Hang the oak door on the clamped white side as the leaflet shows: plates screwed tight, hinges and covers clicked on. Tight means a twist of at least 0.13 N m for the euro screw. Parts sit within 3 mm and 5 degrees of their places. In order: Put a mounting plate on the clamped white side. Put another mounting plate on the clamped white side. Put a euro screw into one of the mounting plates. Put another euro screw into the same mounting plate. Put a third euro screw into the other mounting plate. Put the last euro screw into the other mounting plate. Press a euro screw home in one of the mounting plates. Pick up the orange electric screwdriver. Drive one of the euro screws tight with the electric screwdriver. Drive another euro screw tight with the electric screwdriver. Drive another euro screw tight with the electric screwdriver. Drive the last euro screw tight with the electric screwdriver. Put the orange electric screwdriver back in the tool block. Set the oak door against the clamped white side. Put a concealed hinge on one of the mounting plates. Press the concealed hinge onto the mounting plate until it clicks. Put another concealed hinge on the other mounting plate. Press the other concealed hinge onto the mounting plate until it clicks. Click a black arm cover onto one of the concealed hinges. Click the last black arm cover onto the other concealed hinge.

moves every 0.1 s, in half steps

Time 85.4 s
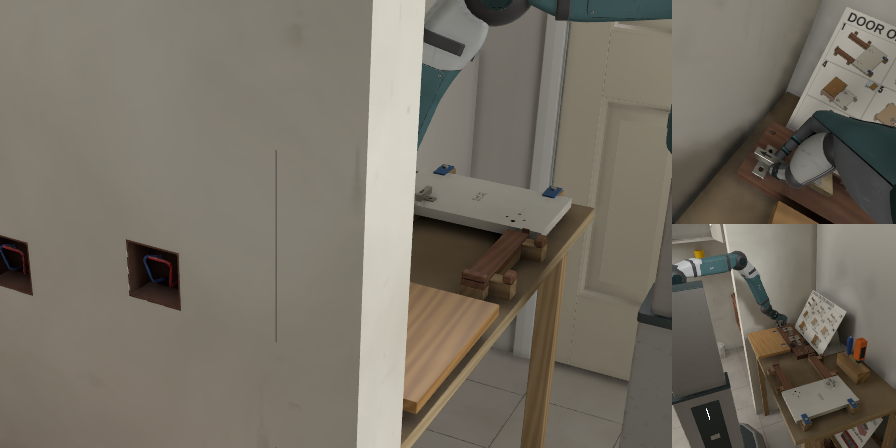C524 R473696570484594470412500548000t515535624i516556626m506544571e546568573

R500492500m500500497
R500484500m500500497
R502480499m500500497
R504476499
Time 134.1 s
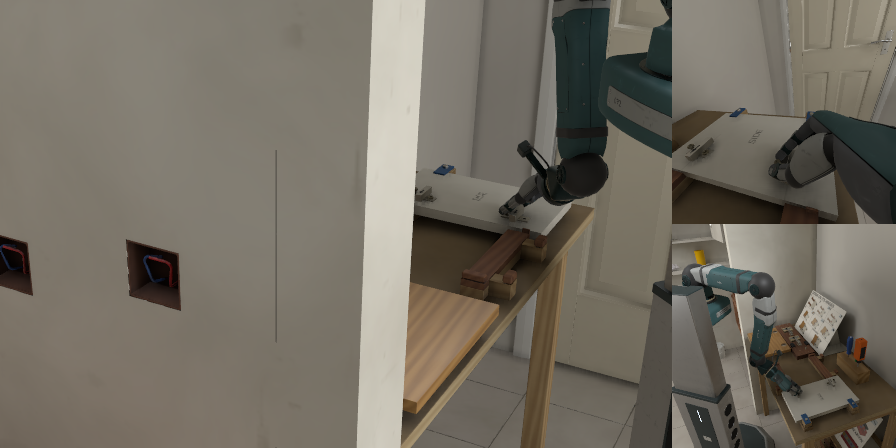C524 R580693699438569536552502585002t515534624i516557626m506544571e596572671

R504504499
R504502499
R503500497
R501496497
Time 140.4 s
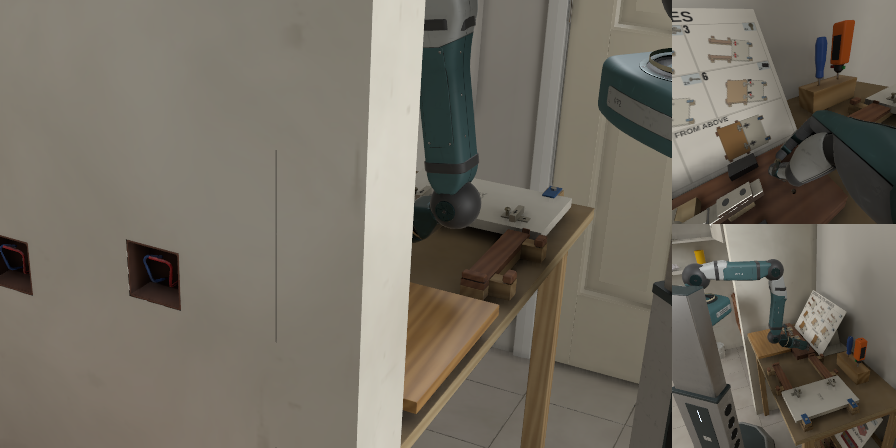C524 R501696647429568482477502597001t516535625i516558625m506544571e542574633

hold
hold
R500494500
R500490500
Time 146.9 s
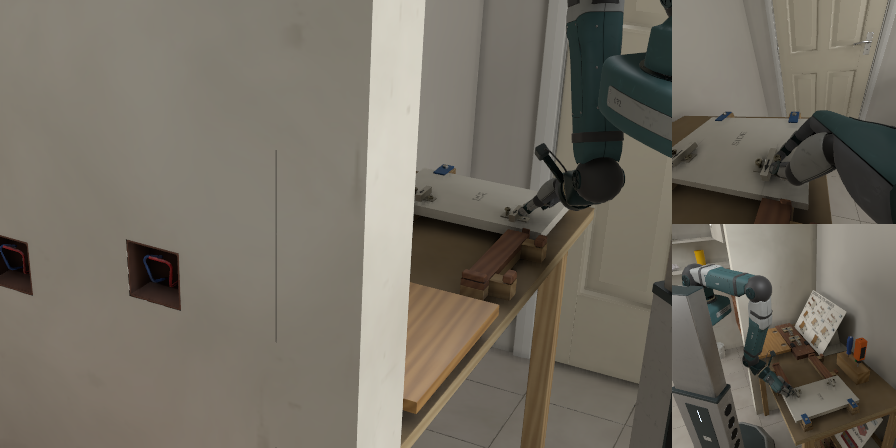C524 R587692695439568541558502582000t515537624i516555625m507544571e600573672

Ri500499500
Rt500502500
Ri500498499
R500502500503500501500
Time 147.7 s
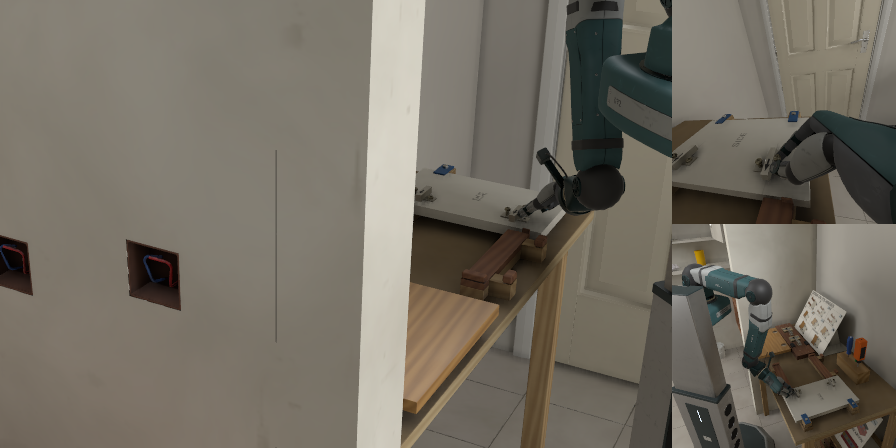C524 R587693695438565544559502581000t515538624i516555625m506544571e600577672

R500506500
R501504502
R500504500
hold
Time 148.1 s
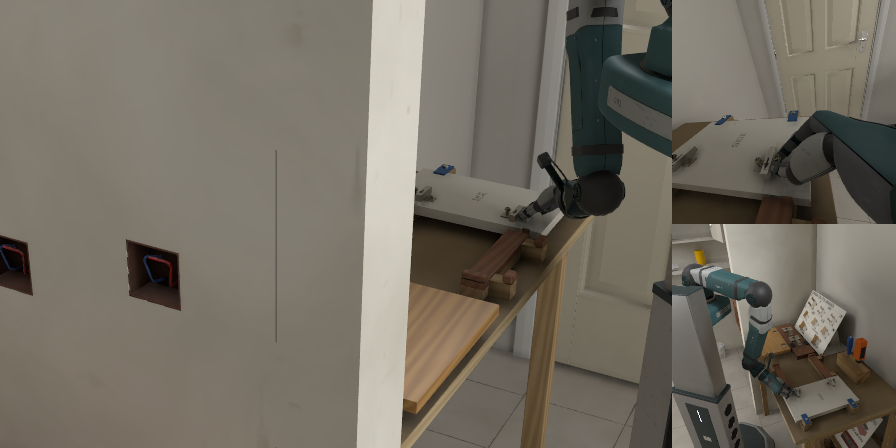C524 R587694695437563546560501580000t515538624i516555626m506544571e600579672

R500504500
hold
hold
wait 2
R500500500498502501500
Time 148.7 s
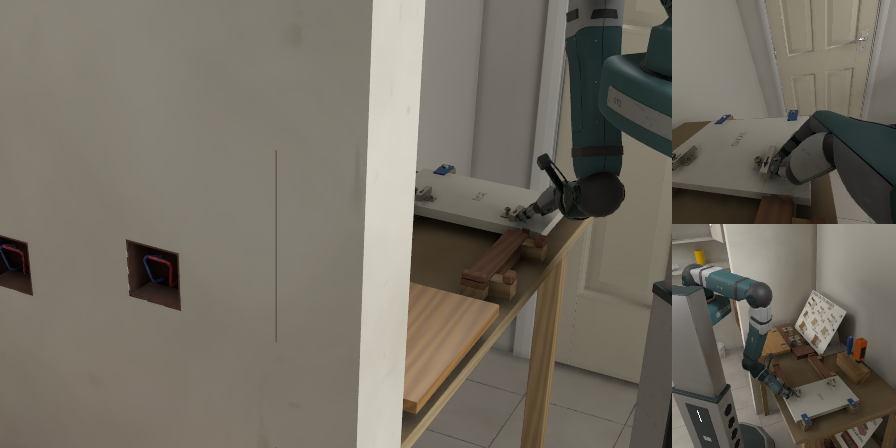C524 R587694695437563546560501580000t515538624i516554626m506544571e600579672

hold
R502500499
hold
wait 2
Rt500501500i500499500
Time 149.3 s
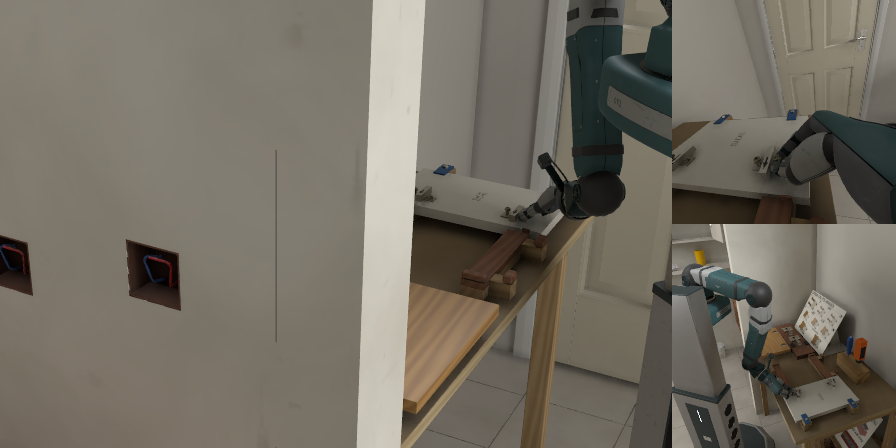C524 R587694695437563546560502580000t515538624i516554625m506544571e601579672

Rt499500500i500501500
Rt500498500i500502500
Rt500496500i499505500
Rt500495500
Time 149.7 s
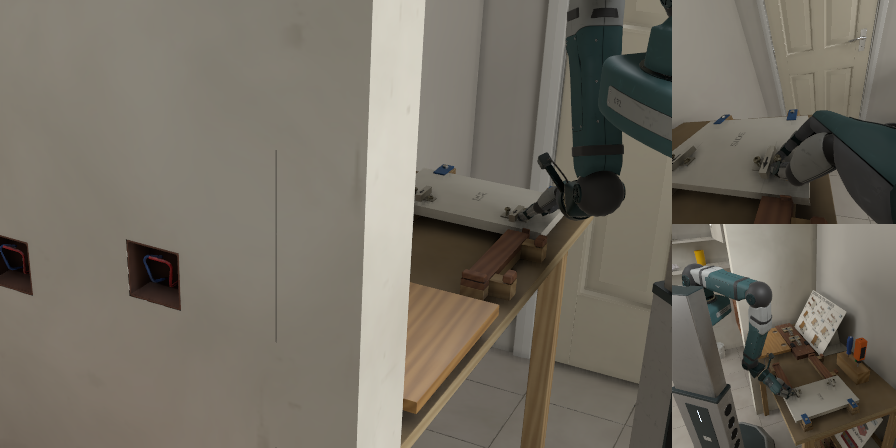C524 R587694695437563546560502580000t515536624i516556625m506544571e601579672

Rt500497500i499505500m500500501
Rm500500502
hold
Rm500500502
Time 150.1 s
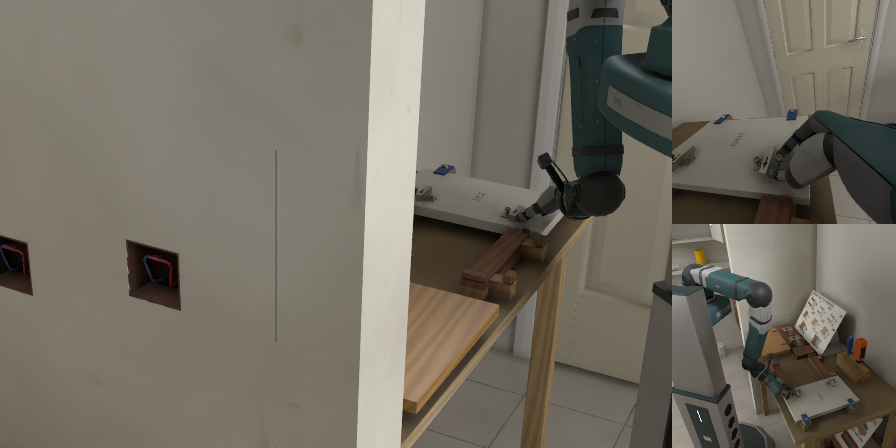C524 R587694695437563546560502580004t515533624i515561625m507544573e601579672

hold
Rt500499500
hold
hold
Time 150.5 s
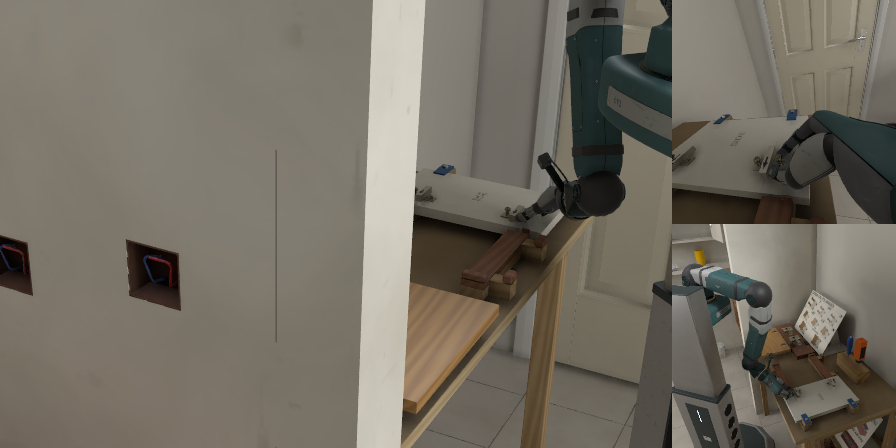C524 R587694695437563546560502580005t515532624i515561625m507544574e601579672

hold
hold
hold
hold
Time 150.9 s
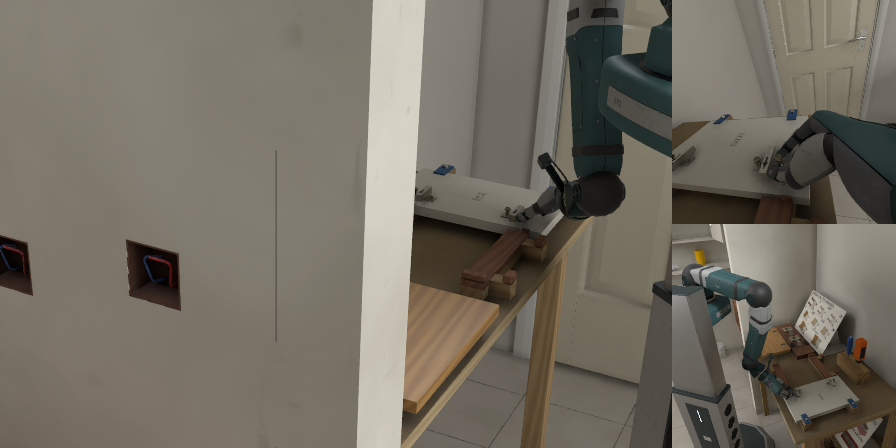C524 R587694695437563546560502580005t515532624i515561625m507544574e601579672

hold
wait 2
Rt501499500i500502500
Rt501498500i500503500
R499500498500500500500
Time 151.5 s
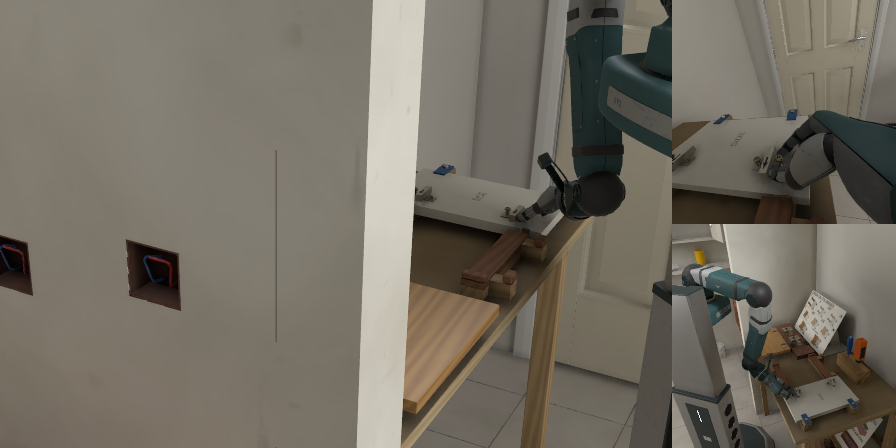C524 R587694695437563546560502580007t515531624i515563625m507544574e601579672

Rt500498500
R499498498
R500496500499500498500
R502494499497498497500
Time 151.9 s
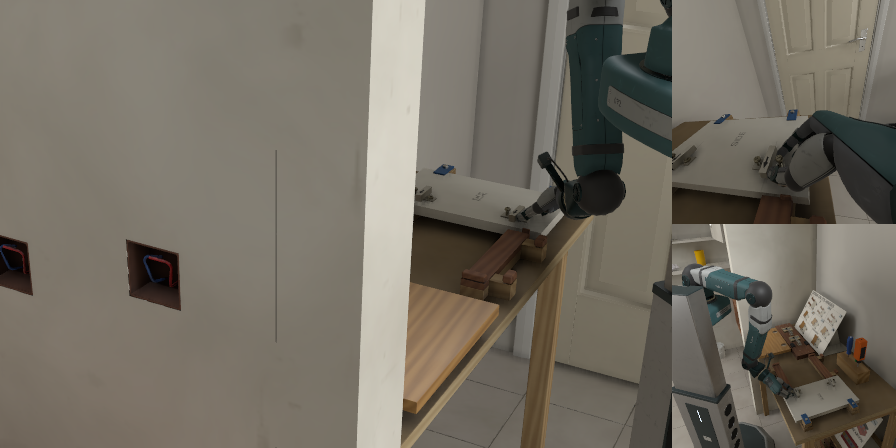C524 R587694694437564545560502580009t515530624i515564625m507544574e601578672

R502492499497498497500
R502490499496498495500
R504490499496498495500
R504492499496498495500
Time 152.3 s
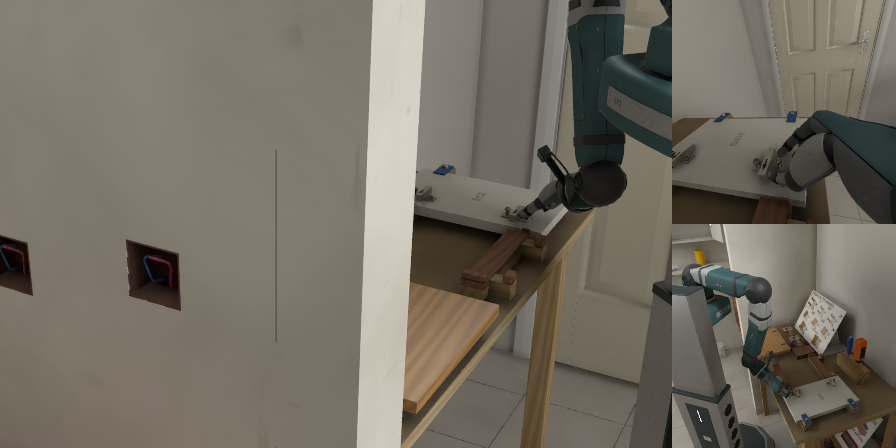C524 R588692694439567543559502581009t515530624i515564625m507544574e601574672

R502494499
hold
R500498500
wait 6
R499500498499498498500t500505500i500495500
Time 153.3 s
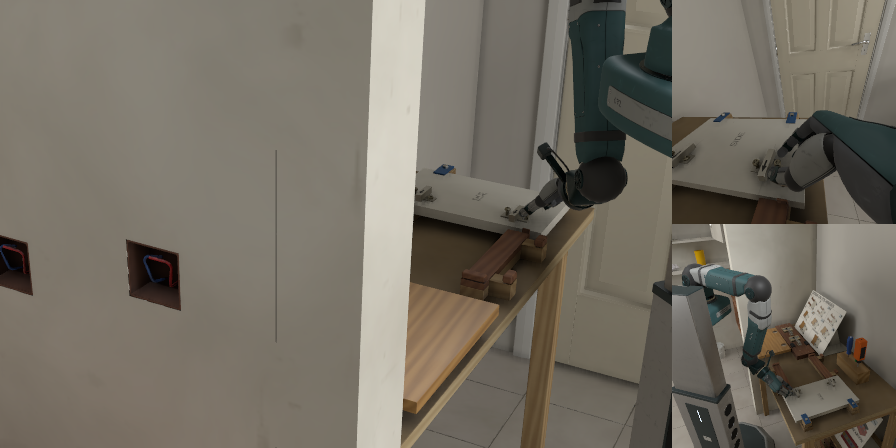C524 R588691694440568542558502581009t515530624i515564625m507544574e601573672

hold
R499498498i500495500
Rt500504500i501494500
Ri501495500
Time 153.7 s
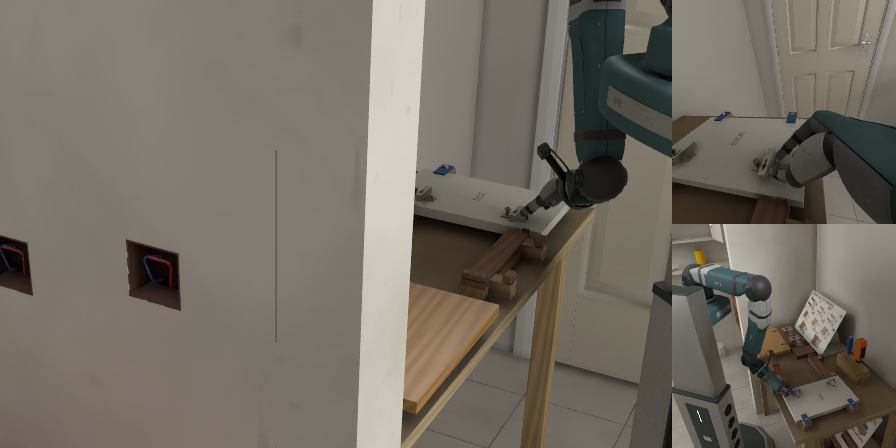C524 R588691694440568541558502582002t515534624i516559626m507544574e601573672

Rt500499500i500497500
Rt500501500i500498499m500500499
Rt500502499m500500498
Rt501504499i501497499
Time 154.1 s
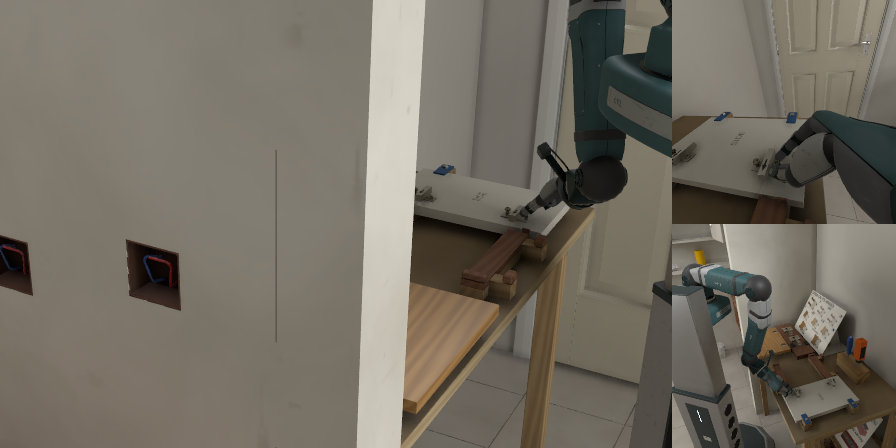C524 R588691694440568541558502582002t515534625i516557626m507544573e601573672

Rm500500498
hold
hold
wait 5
R500498500
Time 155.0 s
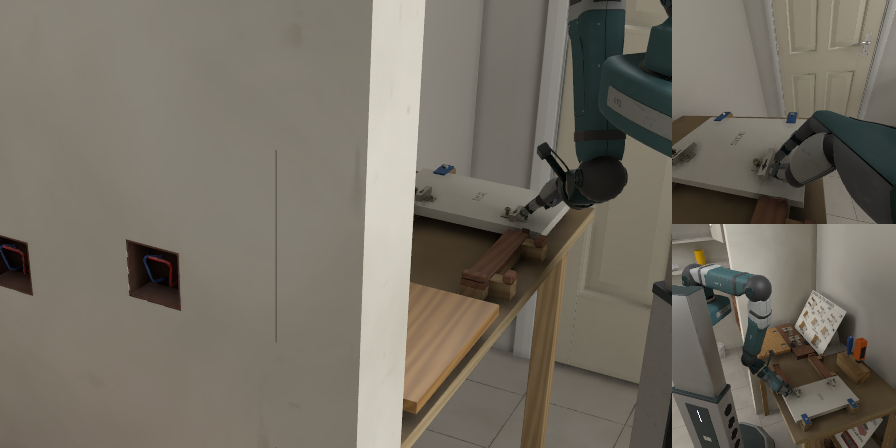C524 R588691694440568541558502582001t515534624i516557626m507544571e601573672

R500496500
R498496501
R497498503
R497500503
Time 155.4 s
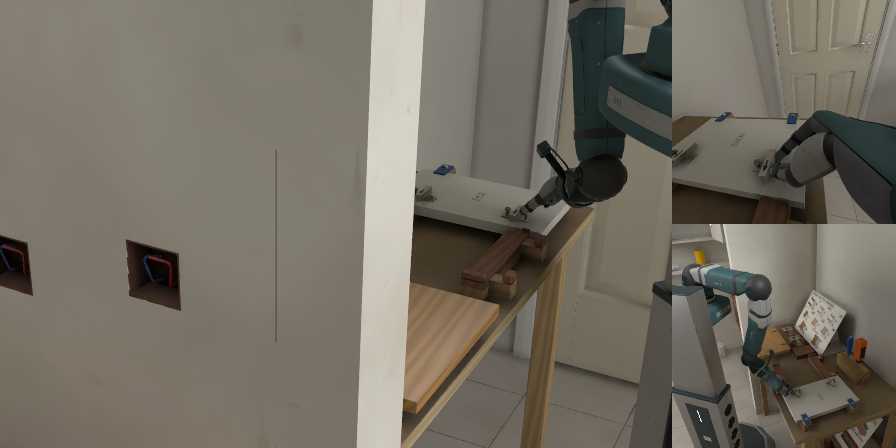C524 R588691694440568541558502582001t515534624i516557626m507544571e601572672

R497502503
hold
R498502501
R500504500
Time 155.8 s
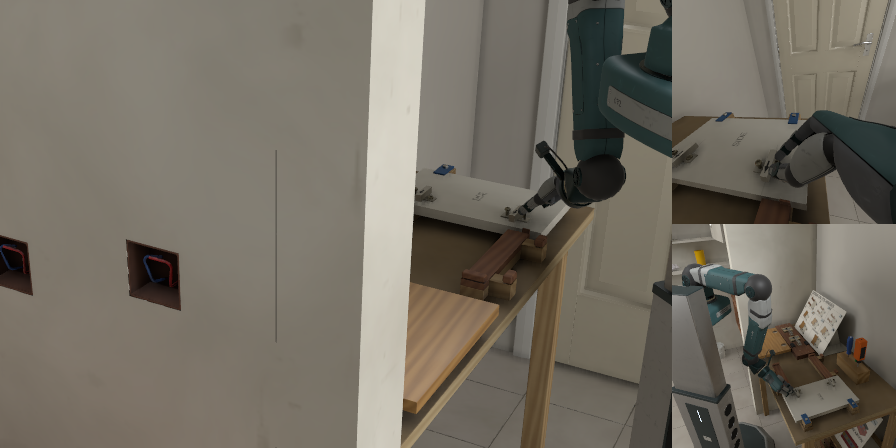C524 R587691694440568541558502582001t515534624i516557626m507544571e601572672

R500504500
R500504500
hold
R500502500
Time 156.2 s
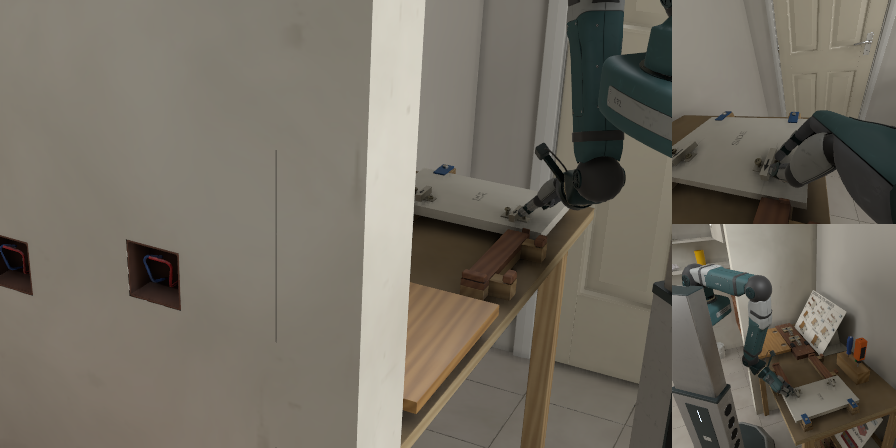C524 R587692694440568541558502582001t515534624i516557626m507544571e601573672

hold
hold
hold
hold
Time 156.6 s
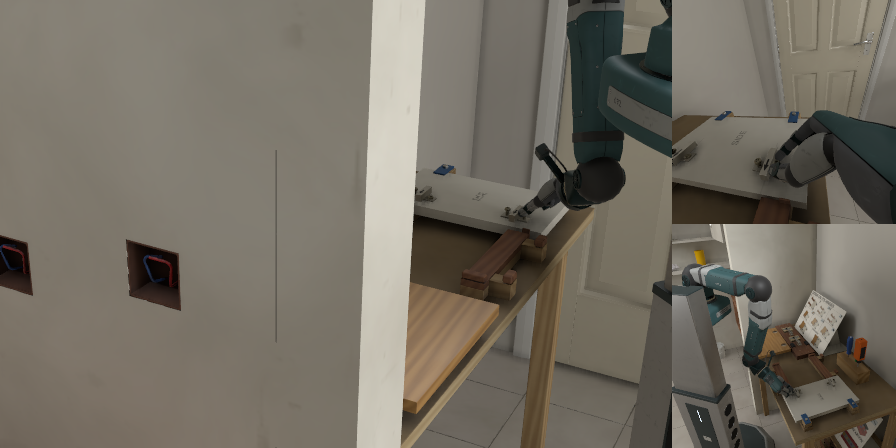C524 R587692694440568541558502582001t515534624i516557626m507544571e601573672

R502500499
R503500497
R505500496500502500500
R506502498
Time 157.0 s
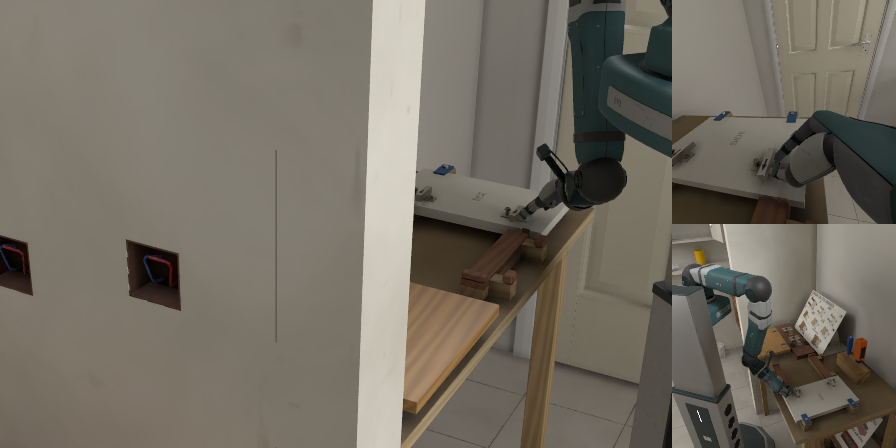C524 R588692694440568541558502581001t515534624i516557626m507544571e601573672

R503502497
R499502498
R496502501
R497504503
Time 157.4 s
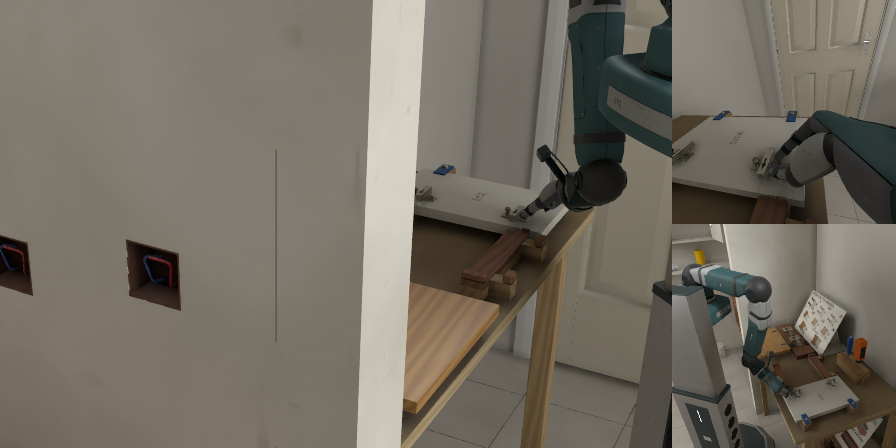C524 R588693694440568541558502581001t515534624i516557626m507544571e601574672

R497504503500500500500
R497502503
R496502501t500502500i500496499
R496500501
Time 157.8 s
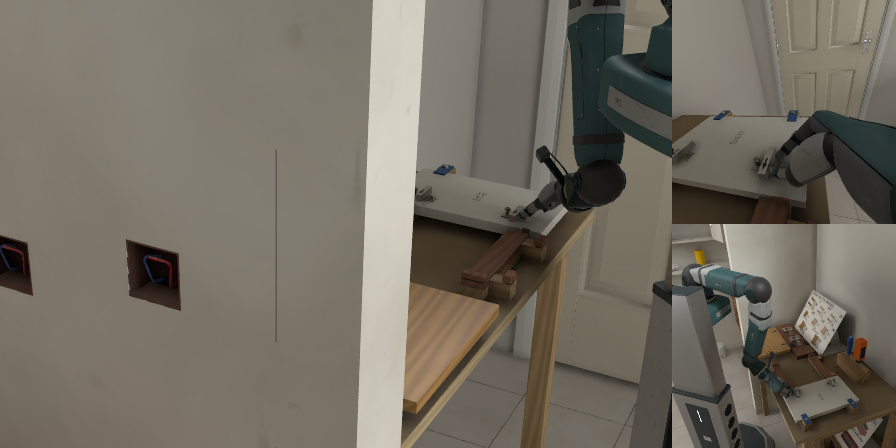C524 R588693694440568541558502581000t515536624i516557626m507544571e601574672

R498498501
R498494501500500500500
R498492501
R498492501
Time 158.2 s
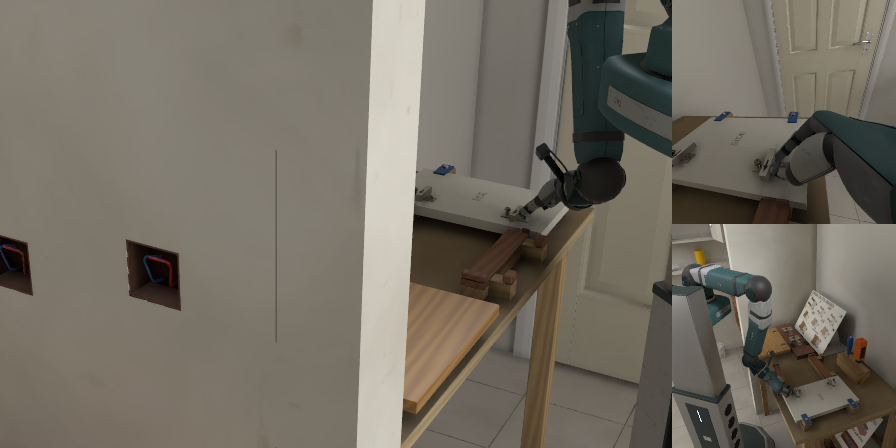C524 R588692695439568541558502581000t515536624i516557626m507544571e601573672

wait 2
Rt500501500
hold
R499498498
R499490498t500493501i500507501
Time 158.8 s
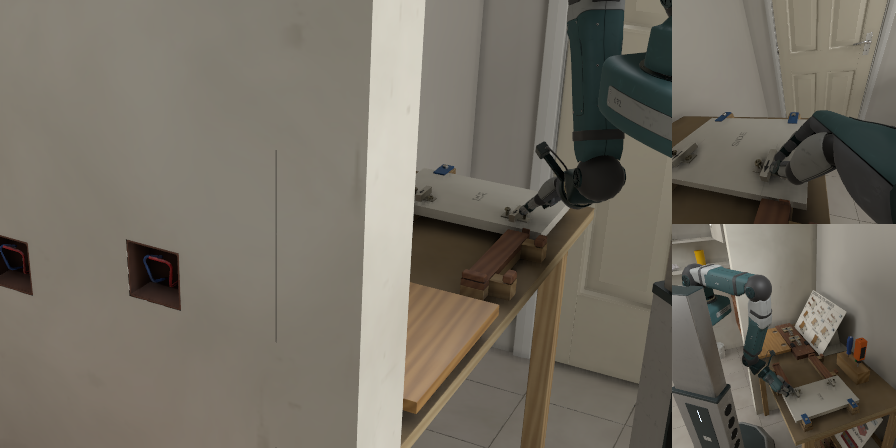C524 R588691694439568541558502582000t515538624i516553625m507544571e601572672

R497480503t500480501i499521501m500500502
R478464516503496501500t500473500i499530500m500500503
R452456528503490503500t500477499i499525499m500500502
R428470542504486505500t500487499
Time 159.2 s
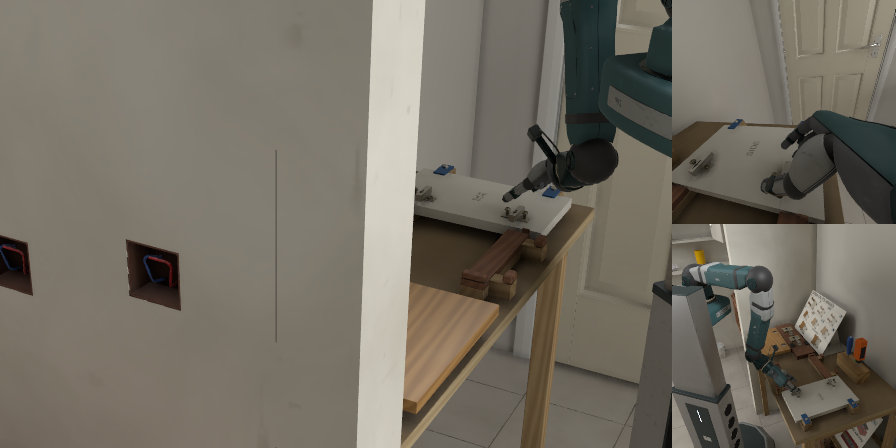C524 R581684698437567540554502584037t515512625i515583625m507544574e597566671

R412490552506486506500i500505500
R405500556507484508500i500501500
R405502556504486507500
R405502556504488507500
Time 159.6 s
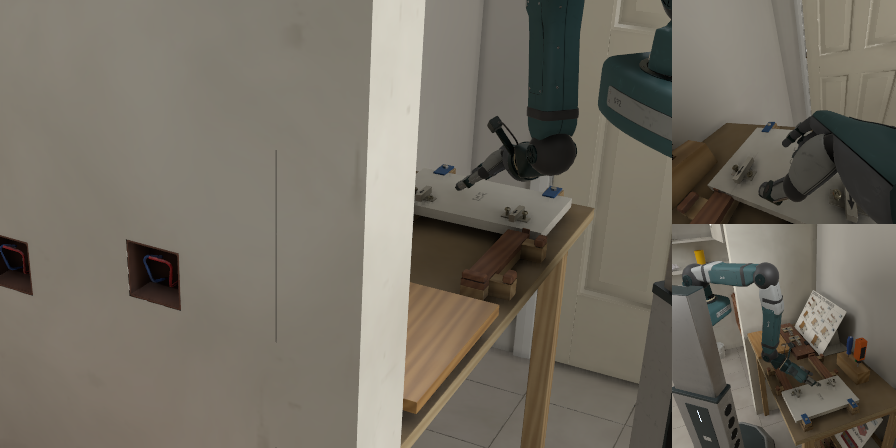C524 R561684710429562535545501589041t515508624i515585625m507544574e587565668

R410502552504488507500
R429502542504492505500
R450500529504494505500
R470500518
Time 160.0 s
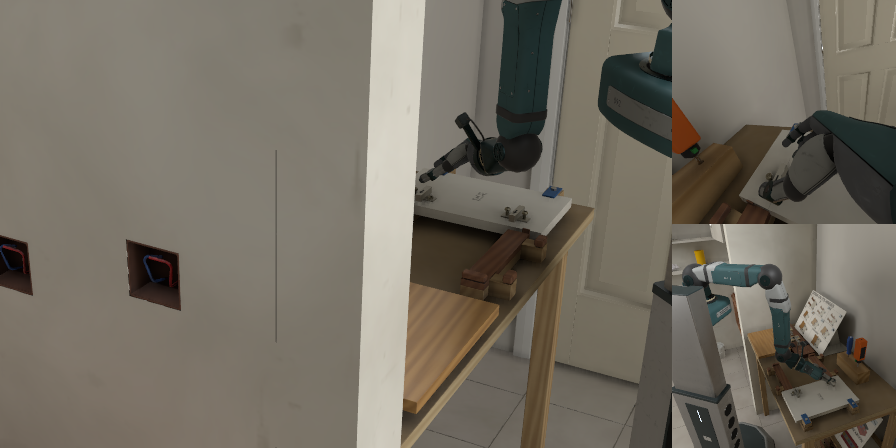C524 R546684718425558532540500592041t515508624i515585625m507544574e580568666

R482500510501498502500
R491500505
hold
R500500500
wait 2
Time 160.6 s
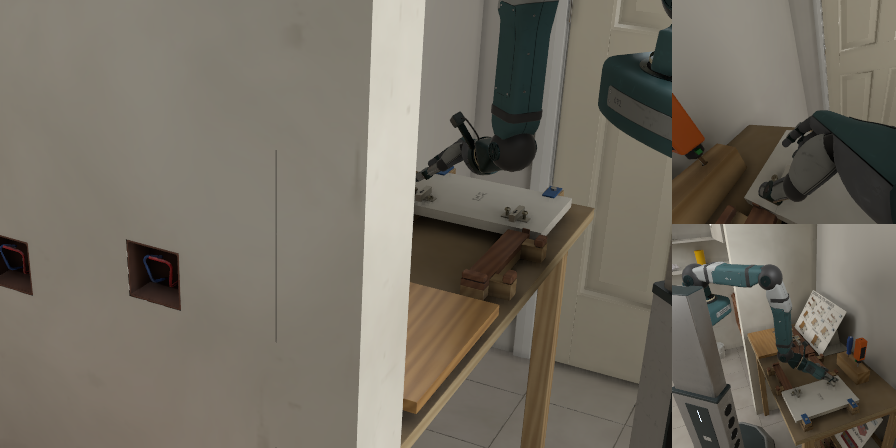C524 R545684719424557532539500592041t515508624i515585625m507544574e579569666

R500524500
R502546499
R502546499
R503532501
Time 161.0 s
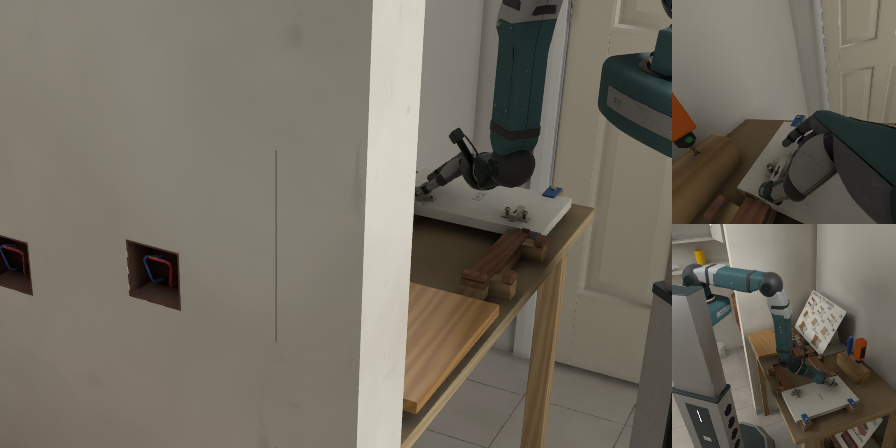C524 R545692719424557532539500592041t515508624i515585625m507544574e579576665

R502520499
R502514499
hold
hold
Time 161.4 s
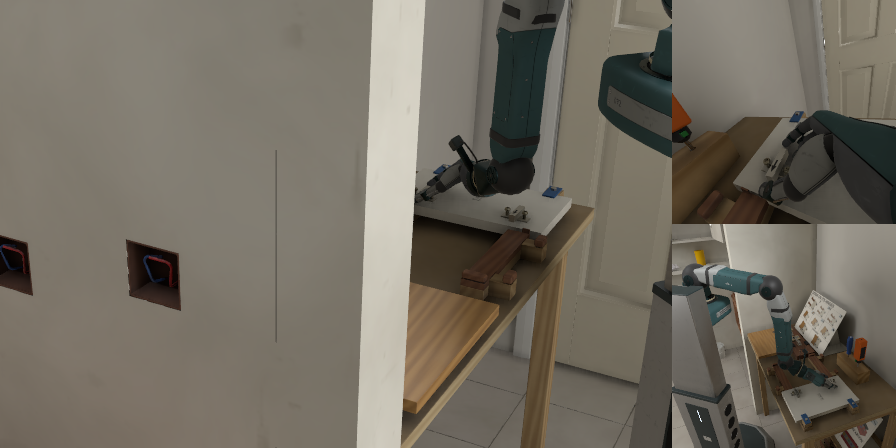C524 R545694719425557532539500592041t515508624i515585625m507544574e579579665

hold
R500500500
Rt500505500i500495500
hold
Rt500505500i500495500
Rt500504500i500495500
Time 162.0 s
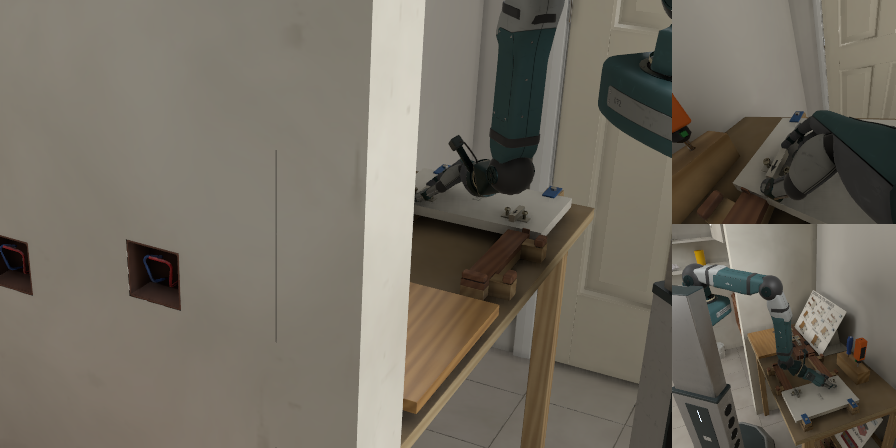C524 R545694719425557532539500592034t515513624i515580625m507544574e579579665

Rt500503500i500495500
Rt500503500i500495500
Rt500499500i500501500
Rt500503500i500497500
Rt500507499i500492499m500500498
Rt500511499i501489499m500500497
Rm500500497
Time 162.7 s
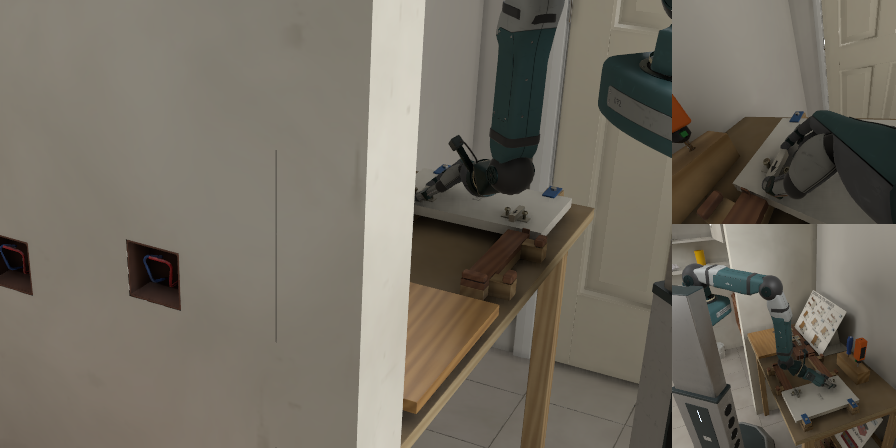C524 R545694719425557532539500592030t515516624i515577625m507544572e579579665

Rt501511499i502488499m500500497
Ri501488498m500500497
Rm500500497
Rm500500497
R500496500
R500492500m500500497
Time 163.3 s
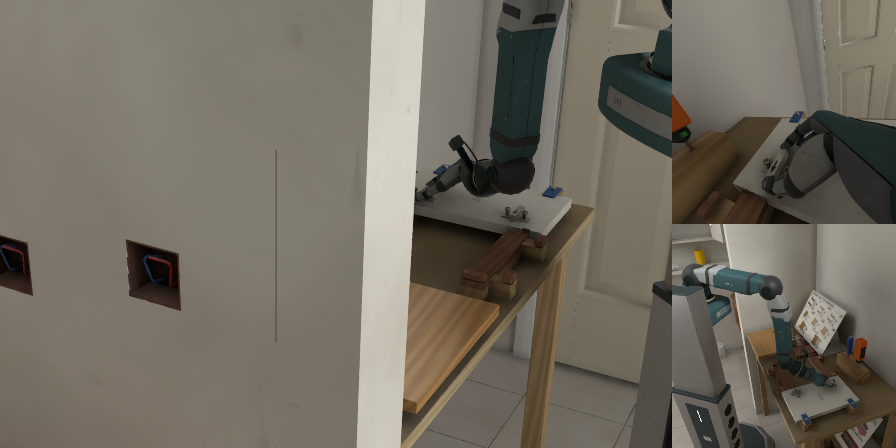C524 R545694719425557532539500592029t515516624i515576625m507544567e579579665

R500490500
R499490498m500500497
hold
hold
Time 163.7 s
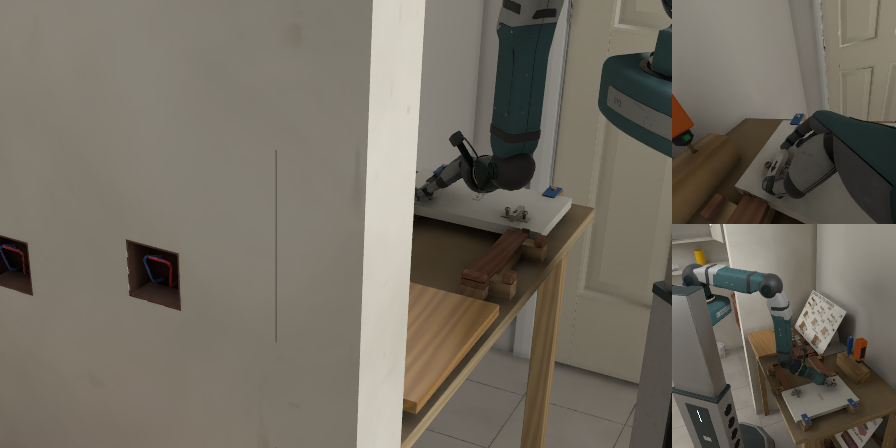C524 R545692719425557532539500592029t515516624i515576625m507544564e579577665

R500502500
R500508500
R500510500
R500510500
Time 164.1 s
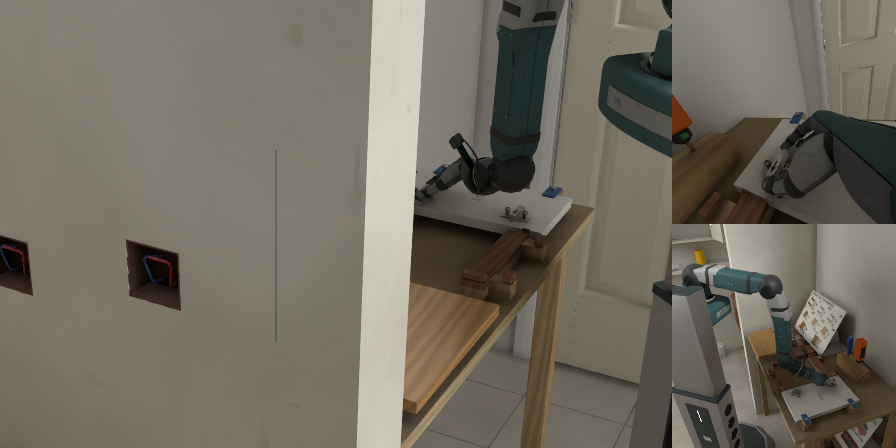C524 R545693719425557532539500592029t515516624i515576625m507544563e579578665

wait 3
Rt500506499i501494499
Rt499500500i500499500
Rt500498500i500502500
Rt500496500i500504500
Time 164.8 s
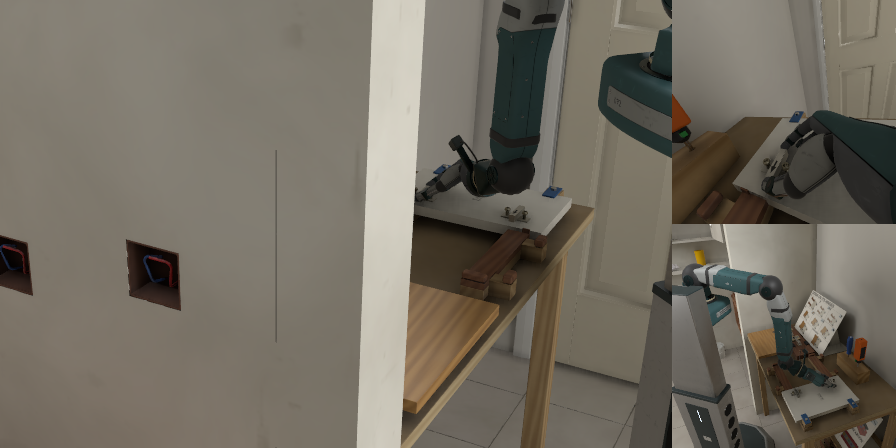C524 R545694719425557532539500592031t515515624i515578625m507544563e579579665

Rt500490500i500510500m500500503
Ri500510500m500500506
Rt500495500i500506500m500500506
Rm500500506
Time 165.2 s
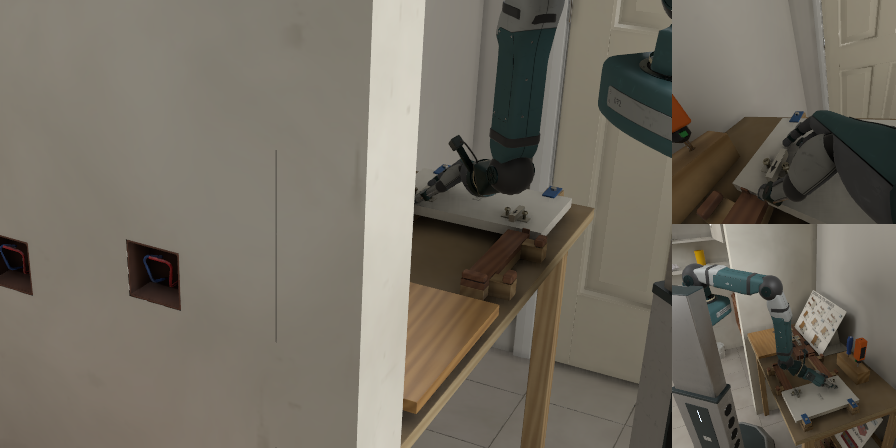C524 R545694719425557532539500592045t515506625i515588625m507544568e579579665

Rm500500505
hold
R500492500m500500502
R500480500
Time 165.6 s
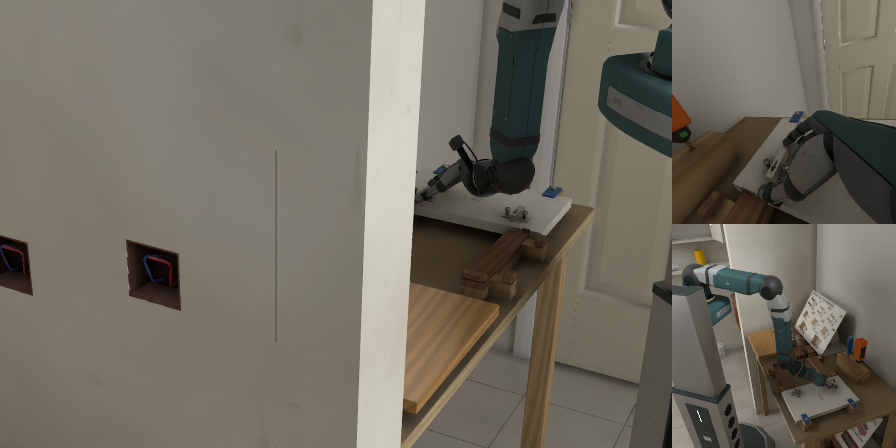C524 R545694719425557532539500592045t515506624i515588625m507544573e579579665

R511460494501500496500
R529438484499498490500m500500501
R551440471498498482500
R575464459498498473500
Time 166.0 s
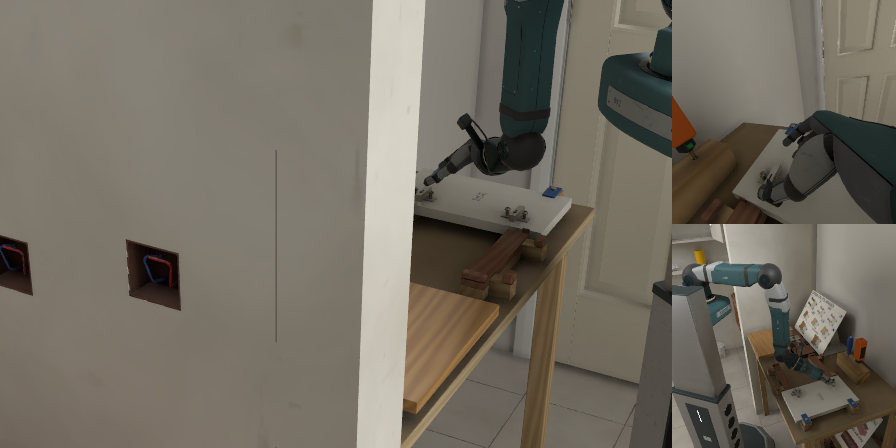C524 R551683716429563531539498592044t515506624i515588625m507544574e582565667

R587486451494496468500
R592494447493496466500
R594494446491496467500
R597494448489498468500
